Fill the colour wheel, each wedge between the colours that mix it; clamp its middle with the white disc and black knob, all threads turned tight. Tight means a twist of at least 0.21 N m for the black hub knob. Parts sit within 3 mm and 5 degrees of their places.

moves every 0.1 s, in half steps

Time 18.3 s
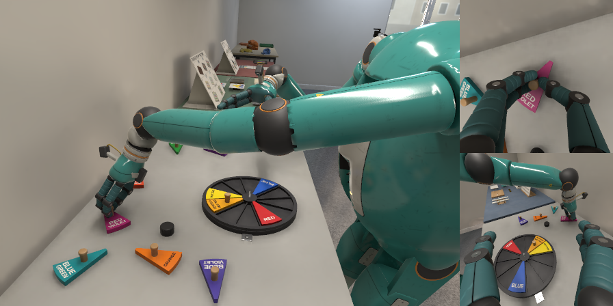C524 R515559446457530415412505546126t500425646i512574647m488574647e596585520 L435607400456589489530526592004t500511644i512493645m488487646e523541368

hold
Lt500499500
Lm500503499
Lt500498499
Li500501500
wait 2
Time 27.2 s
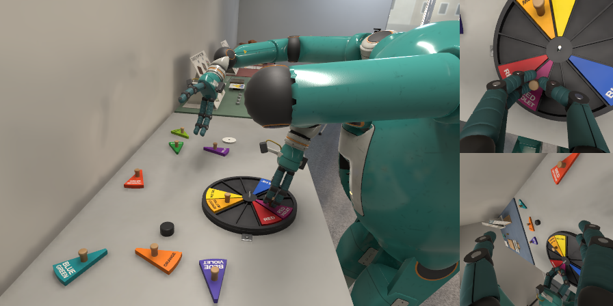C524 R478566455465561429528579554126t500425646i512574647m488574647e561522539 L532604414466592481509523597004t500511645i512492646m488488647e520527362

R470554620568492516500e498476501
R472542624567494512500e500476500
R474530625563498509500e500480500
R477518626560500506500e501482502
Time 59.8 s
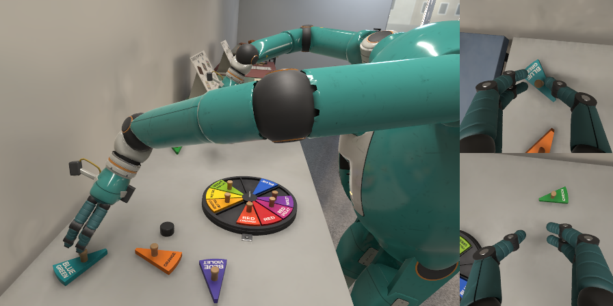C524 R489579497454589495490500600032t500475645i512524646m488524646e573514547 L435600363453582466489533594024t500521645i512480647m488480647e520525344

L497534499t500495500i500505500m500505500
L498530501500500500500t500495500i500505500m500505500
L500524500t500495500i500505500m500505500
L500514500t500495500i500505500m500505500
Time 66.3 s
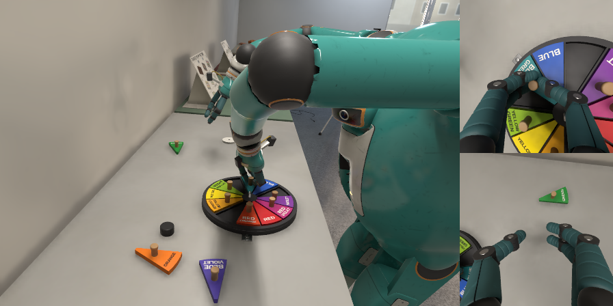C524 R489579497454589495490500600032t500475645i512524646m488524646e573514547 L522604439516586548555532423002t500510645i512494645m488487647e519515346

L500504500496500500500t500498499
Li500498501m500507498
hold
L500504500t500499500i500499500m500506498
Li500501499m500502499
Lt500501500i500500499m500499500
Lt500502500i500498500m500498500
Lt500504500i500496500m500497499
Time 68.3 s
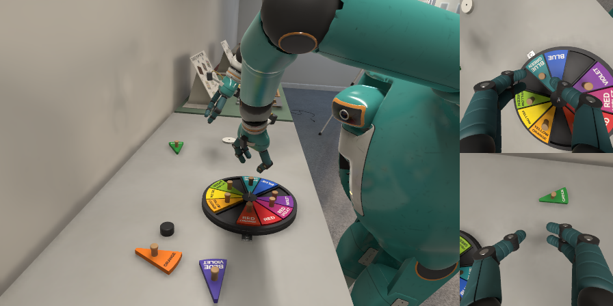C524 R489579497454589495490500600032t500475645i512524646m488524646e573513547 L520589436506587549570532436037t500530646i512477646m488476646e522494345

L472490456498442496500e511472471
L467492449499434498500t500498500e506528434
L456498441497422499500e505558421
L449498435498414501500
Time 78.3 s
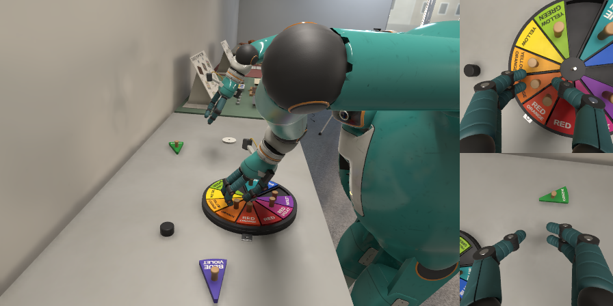C524 R489579497454589495490500600032t500475645i512524646m488524646e573514547 L510600410460589522583526549041t500534646i512477647m488476647e522511333

L493422464498494501500t500492500e523428463
L486444430500492500500t500490499e537446431
L482478401499490498500e548472406
L478496385499488498500e557482402
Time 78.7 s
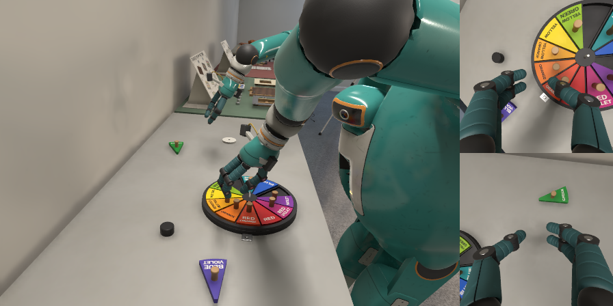C524 R489580497454589495490500600032t500475645i512524646m488524646e573514547 L508588396459589519580526553033t500526646i512476647m488476647e530500319

L475498384500488500500e566484407
L478500385500488500500e571488414
L478502385500488500500e573490424
L477510390498490501500
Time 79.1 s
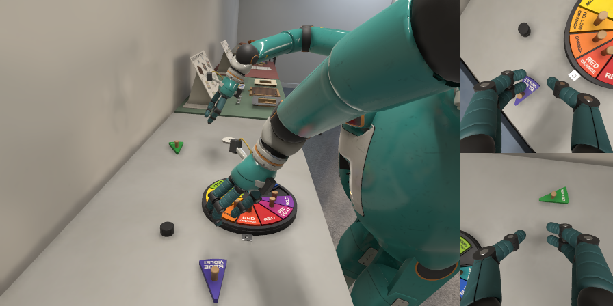C524 R489579497454589495490500600032t500475645i512524646m488524646e573514547 L503588373457589516576526559032t500525645i512476647m488476647e545497300

L480520401498490501500
L488532438500492500500
L494538472499494498500
L497526493
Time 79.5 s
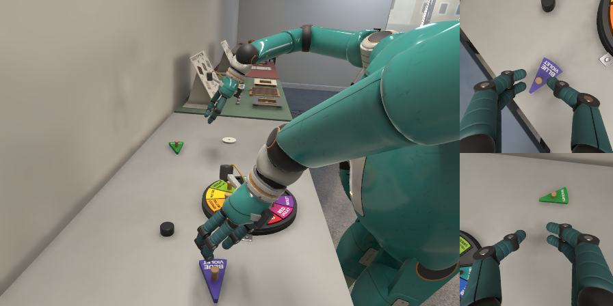C524 R489579497454589495490500600032t500475645i512524646m488524646e573514547 L500594355457589512572526564032t500525645i512476647m488476647e552499293

L500510500
hold
hold
L498514501501500502500t500496500i500504500m500505500
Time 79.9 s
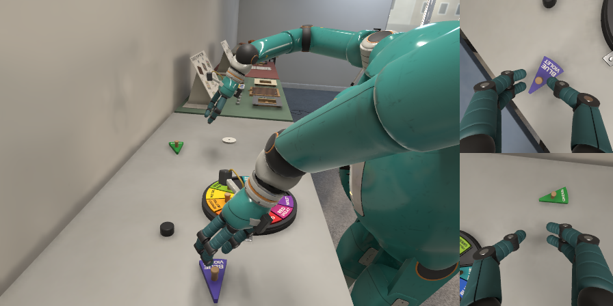C524 R489579497454589495490500600032t500475645i512524646m488524646e573514547 L500595355457589512572526564032t500525645i512476647m488476647e552500294

L496530500i500505500
L496538500t500496500i500505500m500505500
L497536499t500496500i500505500m500506500
L498530501t500496500i500505500m500505500e486514508
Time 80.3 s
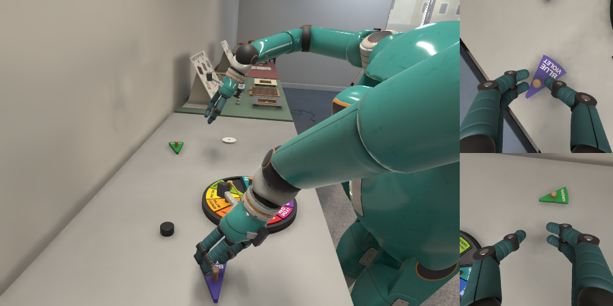C524 R489579497454589495490500600032t500475645i512524646m488524646e573514547 L499603355456589512572527565023t500521645i512481647m488481647e549505294

L498524501t500496500i500505500m500506500
L501516502t500496500i500505500m500506500
L502508499t500496500i500505500m500505500
Lt500496500i500504500
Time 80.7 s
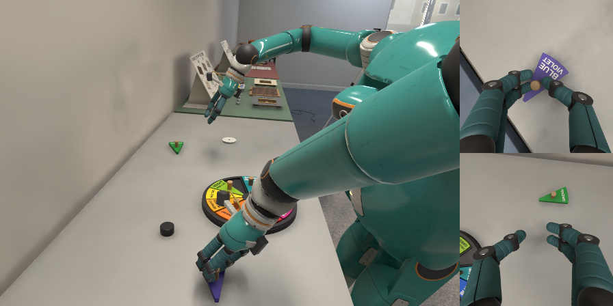C524 R489579497454589495490500600032t500475645i512524646m488524646e573514547 L499606356456589512572527564012t500516645i512487647m488488647e547506296

Lt500496500i500503500
Lt500499499i500501499m500502499
Lt500497499i500503499m500505498
Lt500494497i500505498m500508497
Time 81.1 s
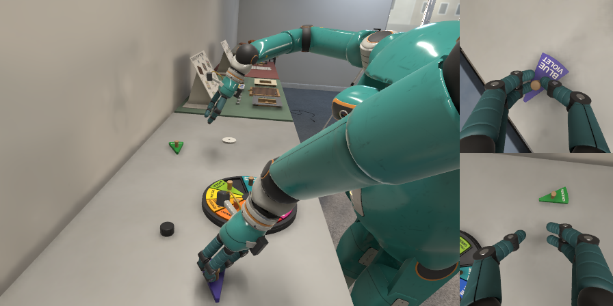C524 R489579497454589495490500600032t500475645i512524646m488524646e573514547 L499606355456589512572527565008t500514645i512490646m488489647e548506295

Lt500493497i500505498
L500496500t500492497i500504498m500507497
L500474500500502500500
L500446500500506500500t500494498m500508497
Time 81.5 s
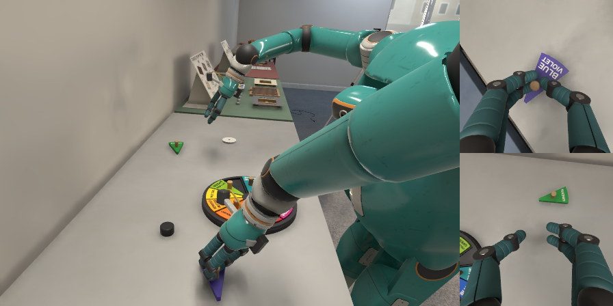C524 R489579497454589495490500600032t500475645i512524646m488524646e573514547 L499605355456589512572527564004t500513644i512494644m488490647e548505295

L501416502500520500500
L500400511502534499500i500501500
L506418548504542500500e521446502
L513452588504546500500
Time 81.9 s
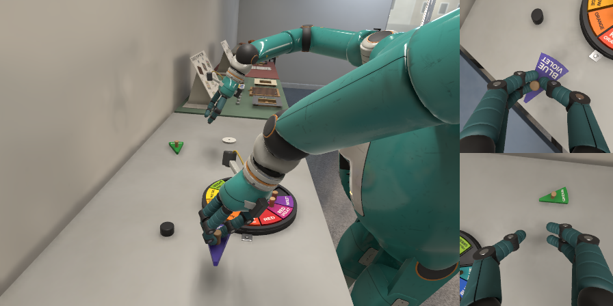C524 R489579497454589495490500600032t500475645i512524646m488524646e573513547 L499587357458589520582527551003t500512645i512495644m488489647e556493293

L518480610502546499500
L525494616502546499500
L533500614502546499500e438494562
L539500612504544498500e440490568
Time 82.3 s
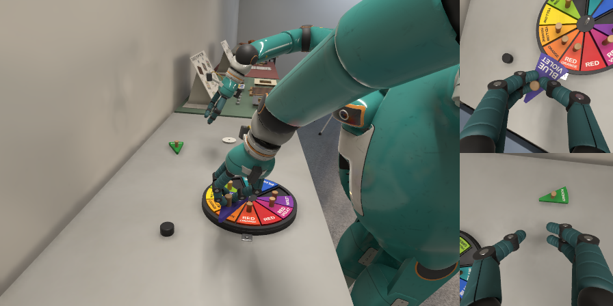C524 R489579497454589495490500600032t500475645i512524646m488524646e573514547 L505583385470588536595526516003t500512645i512496644m488489647e543491304

L546500609504544498500
L554502607503546497500
L561498602504546498500
L567498597504544498500e459494580
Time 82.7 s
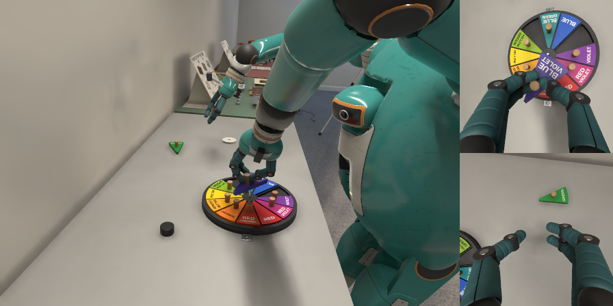C524 R489579497454589495490500600032t500475645i512524646m488524646e573514547 L515583406483588544596524488003t500512645i512496644m488489647e532491320

L574500594503544497500e462494587
L576508587501544497500e466502587
L560536567502536499500e469528573
L542564545502524499500
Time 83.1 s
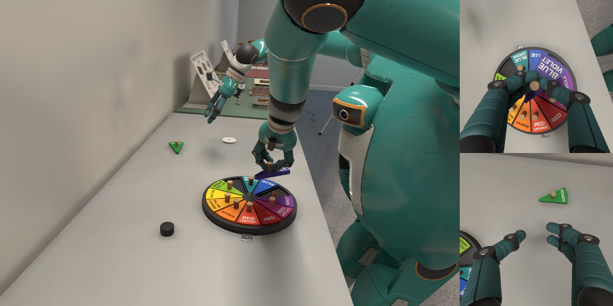C524 R489579497454589495490500600032t500475645i512524646m488524646e573513547 L532586427501588548586523456003t500512645i512496644m488489647e524492338

L523568523501514497500
L508552508
L500528500
hold
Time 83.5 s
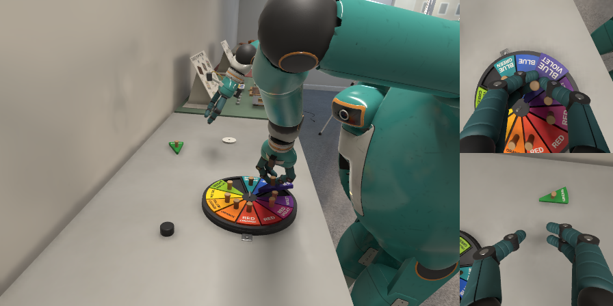C524 R489579497454589495490500600032t500475645i512524646m488524646e573514547 L536598430505588548584523450003t500512645i512496644m488489647e521502342

hold
hold
L499508498503502503500
L499516498506504504500
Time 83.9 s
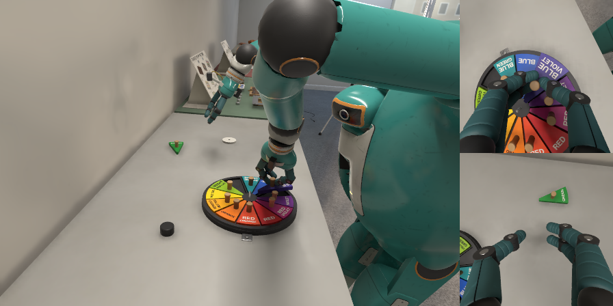C524 R489579497454589495490500600032t500475645i512524646m488524646e573513547 L535599430504587549583525450003t500512645i512496644m488489647e521503342

L500520500
L498516501
L498514501
L497510499498500501500
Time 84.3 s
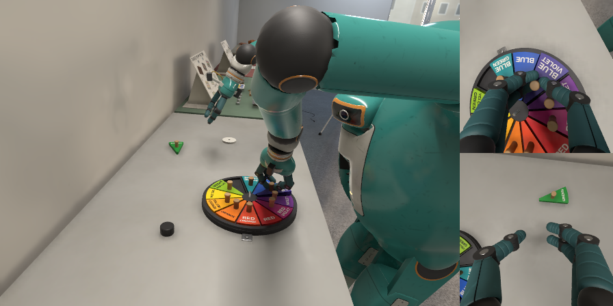C524 R489579497454589495490500600032t500475645i512524646m488524646e573514547 L535602430504586550583525450003t500512645i512496644m488489647e521508341

L495506498499500503500
L495504498498500505500
L502508499495500509500
L503510501494500511500
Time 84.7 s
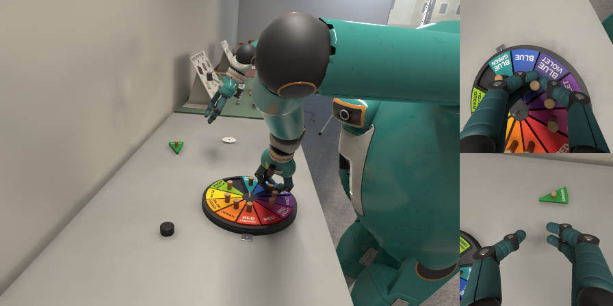C524 R489579497454589495490500600032t500475645i512524646m488524646e573514547 L535603430501587548581528449003t500513645i512496644m488490647e520510341

L501508502495500509500
hold
hold
R473510508508490503500 Lt500496499m500507498
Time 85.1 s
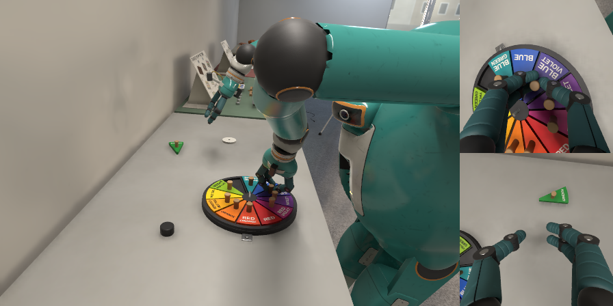C524 R488579497454589496489499599032t500475645i512524646m488524646e573514547 L535604430497588547580530448002t500512644i512496644m488490647e520511342

R443518519515478504500 Lt500499499m500502499
R414526527521468508500 Lt500501500i500499500m500499500
R396532533525460513500 Lt500503500i500498500m500498500
R395542534528458514500 Lt500504500i500496500m500497500
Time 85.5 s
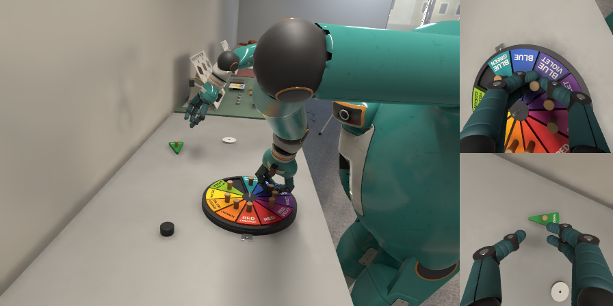C524 R469586503449586497465482592032t500475645i512524646m488524646e564519541 L535604430498588547580530448005t500513644i512495644m488488647e520511342

R404546529526460515500 Lt500505501i500495501m500496500
R436552519519470513500e471528474 Lt500514502i500485502m500489500
R474550510511482510500 L499498498t500517502i500485502
R495530504505490507500 L501482497t500519502i500487502
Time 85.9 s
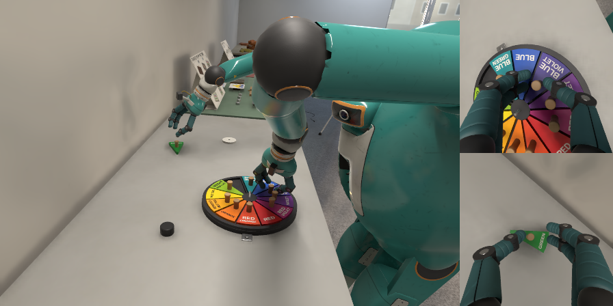C524 R458595507444583497451469581032t500475645i512524646m488524646e557525536 L535604430497588547580530448020t500519644i512484646m488480647e520511342

R500512500 L501462497500498500500t500517502
R500500500501500502500 L494432496500490500500t500505501e510440489
L484416489500476496500t500495500i500498500e515428480
L456432469499458492500t500492500
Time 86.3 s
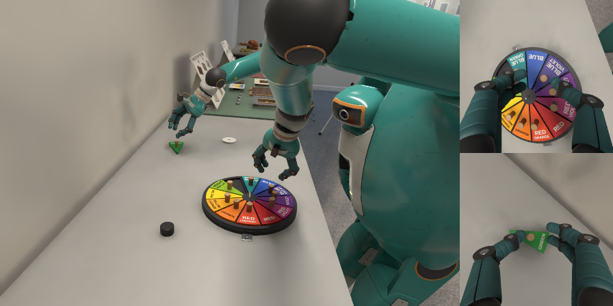C524 R458597507443582497450467580032t500475645i512524646m488524646e558526536 L532589428493588546587528459036t500530646i512477647m488477647e522499339

L427462449500444489500
L411478437501438488500
L410490430501438488500
L413492427502438490500t500499500
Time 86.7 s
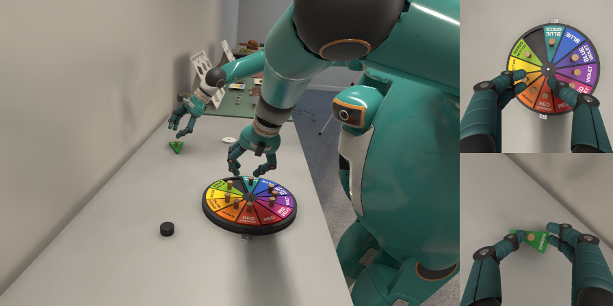C524 R458597507443582497450468580032t500475645i512524646m488524646e558526536 L513584414481589541598520503032t500526646i512476646m488476647e527496326

R500500500 L417492425503438492500e527496448
L423492420505438491500e529494452
L427492414505438491500
L434494409506438493500
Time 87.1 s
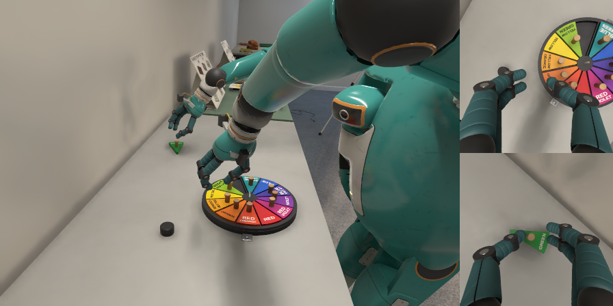C524 R458597507443582497450468580032t500475645i512524646m488524646e558526536 L496582395469589533587512548032t500525646i512476646m488476647e534496314

L437490408508438494500
L443492405508438494500
L447492401509436496500e533498461
L454492400508438499500e535496465
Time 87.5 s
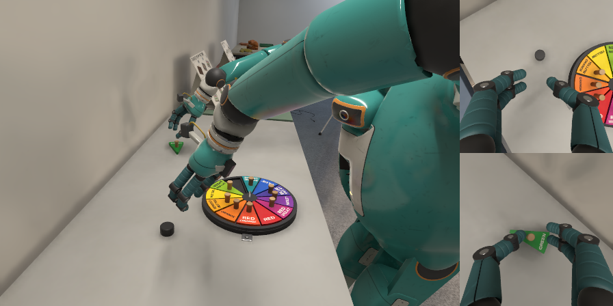C524 R458597507443582497450468580032t500475645i512524646m488524646e558526536 L484581374460589523556504583032t500525646i512476646m488476647e541496304

L459494402508442499500e534498468
L467492416506452499500
L476500436504468498500
L485496465503484501500
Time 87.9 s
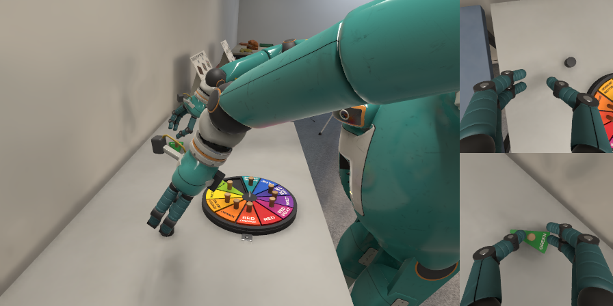C524 R458597506443582497450468580032t500475645i512524646m488524646e558526536 L477579357455588513528500596032t500525646i512476646m488476647e548496298

hold
hold
hold
hold
hold
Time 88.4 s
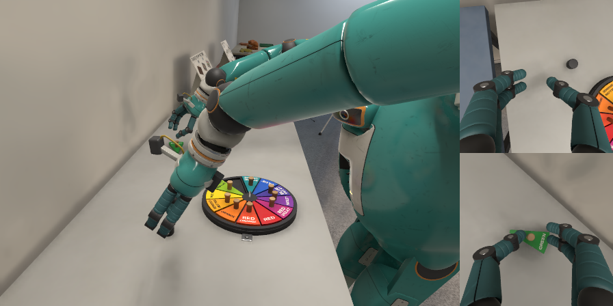C524 R458597507443582497450468580032t500475645i512524646m488524646e558526536 L477579357454588513527500596032t500525646i512476646m488476647e548496297

R500514500t500505500i500496500m500496500
R502530499
R502540499501500497500m500496500
R500540500t500505500i500496500m500496500
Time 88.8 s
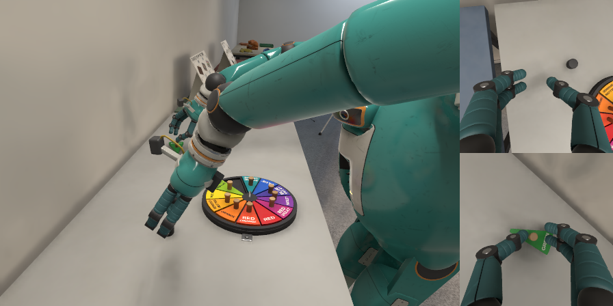C524 R458602507443582497449468580025t500479645i512520646m488521646e557529535 L477579357454588513528500596032t500525646i512476646m488476647e548496298

R499534498500500500500t500504500i500496500m500496500
R500526500t500504500i500496500m500496500
R502516499t500504500i500496500m500496500
R500508500t500504500i500496500m500496500
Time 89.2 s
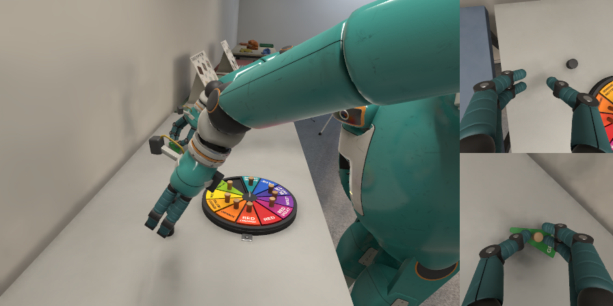C524 R458608506443582497449468580016t500483645i512516646m488517646e556532533 L477579357454588513528500596032t500525646i512476646m488476647e548496298

Rt500504500i500496500m500496500
R500500500t500504500i500496500m500496500
Ri500496500m500496500
Rt500501500i500499500m500499500
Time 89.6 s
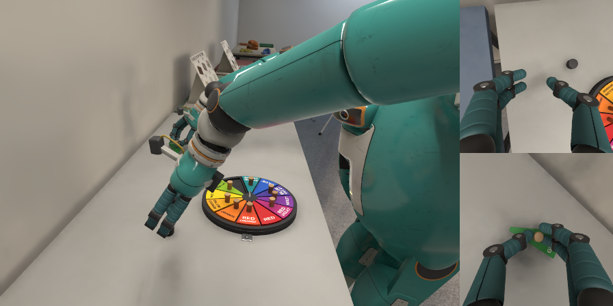C524 R458608506443582497449468580008t500487646i512512646m488514647e556532533 L477579357454588513528500596032t500525646i512476646m488476647e548496298

Rt500504498i500498499m500497499
Rt500503499i500500499m500498499
R500496500t500504499i500498500m500496499
R500476500i500499500
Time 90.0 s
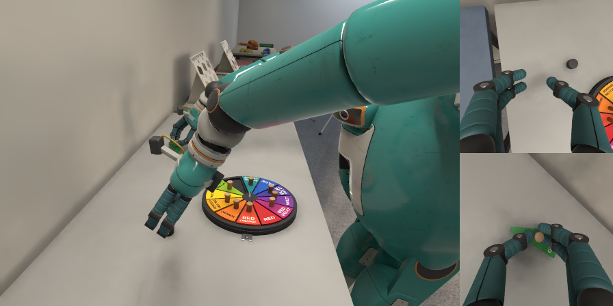C524 R458608506443582497449468580006t500489645i512510645m488513647e556532533 L477579357454588513528500596032t500525646i512476646m488476647e548496298

R501450497
R509426490500498500500t500504499i500499500m500495499
R518414477503494501500i500499500
R541436449504492500500m500495498
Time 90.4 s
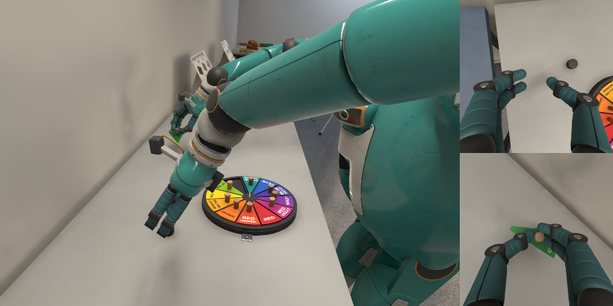C524 R459596505443582497449467579005t500489645i512510646m488513647e559524537 L477579357454588513528500596032t500525646i512476646m488476647e548496298

R560468423504492498500t500503499
R571490409502492499500m500496498
R571496409503492501500
R573502409503492501500
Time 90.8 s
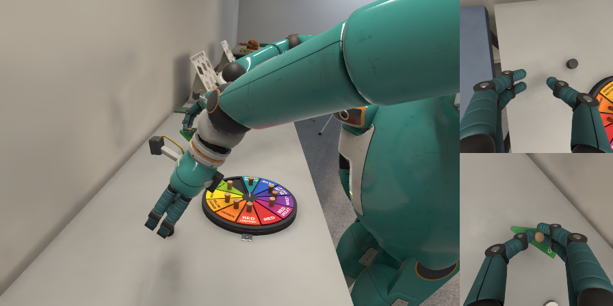C524 R474589486443582496444465575005t500489646i512509646m488513647e561522539 L477579357454588513528500596032t500525646i512476646m488476647e548496298

R572502407502490499500
R572502407502490499500
R571502409504492498500e472512475
R571502409504492500500e466516467
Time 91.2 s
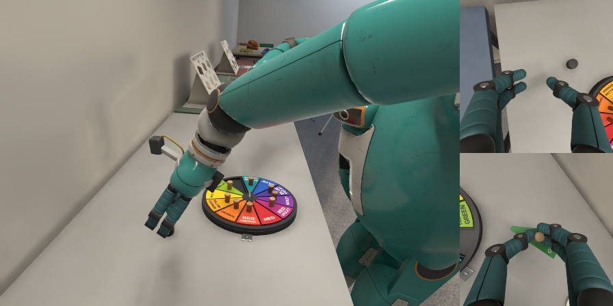C524 R490589466443582493439463570005t500489646i512509646m488513647e557525535 L477579357454588513528500596032t500525646i512476646m488476647e548496298

R571500408503492501500e461522461
R572500407502492499500e458526451
R571506409502492499500e454530441
R564518417503492501500e459538437
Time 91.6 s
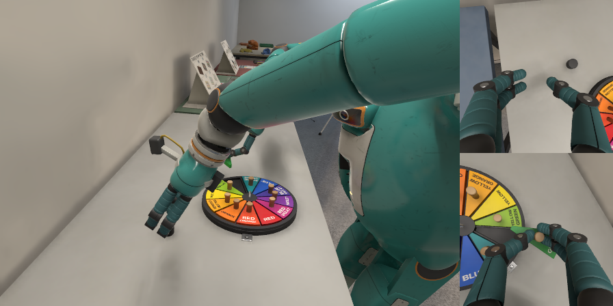C524 R504589448443582492436462566005t500489646i512509646m488513647e548530525 L477579357454588513528500596032t500525646i512476646m488476647e548496297

R555536432503494501500
R534540459502496499500
R512540484
R503528497
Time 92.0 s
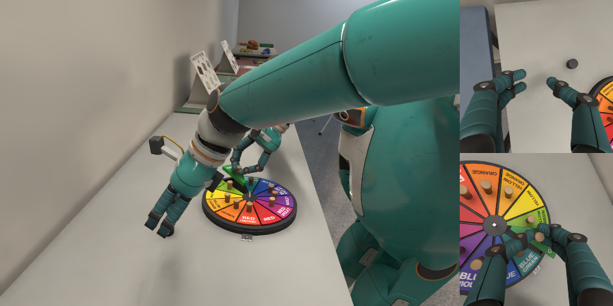C524 R513597436443582491433460563005t500489646i512509646m488513647e544539516 L477579357454588513528500596032t500525646i512476646m488476647e548496297

hold
hold
hold
R501508502498498496500
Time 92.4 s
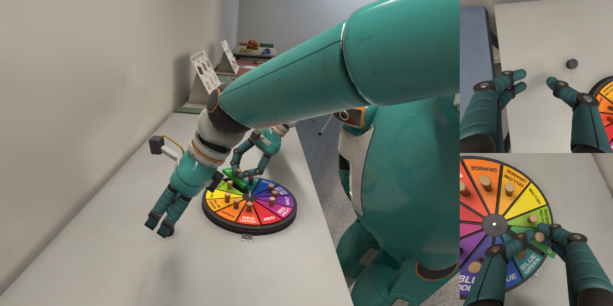C524 R514598436443582491433460563005t500489646i512509646m488513647e544540516 L477579357454588513528500596032t500525646i512476646m488476647e548496297

R503514501496496491500
R503518501
R500516500
R501516497
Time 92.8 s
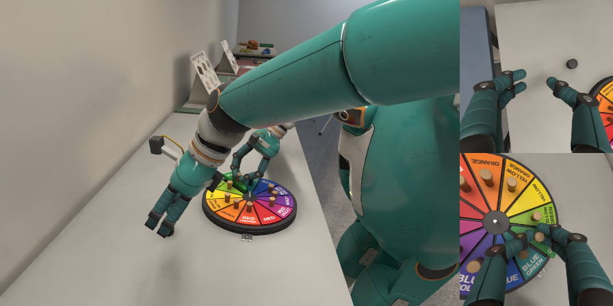C524 R514601436446584488431464562005t500489646i512509646m488513647e545541517 L477579357454588513528500596032t500525646i512476646m488476647e548496297

R501510497
R501506497497500499500
R503504497497500497500
R500506500491500495500
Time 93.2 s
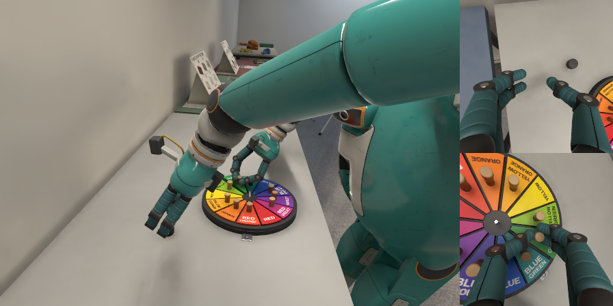C524 R514604435447584487430466563005t500489646i512509646m488513647e546542517 L477579357454588513528500596032t500525646i512476646m488476647e548496297

R497508503487500495500
R497506503489500496500i500499500m500494499
hold
R500502500
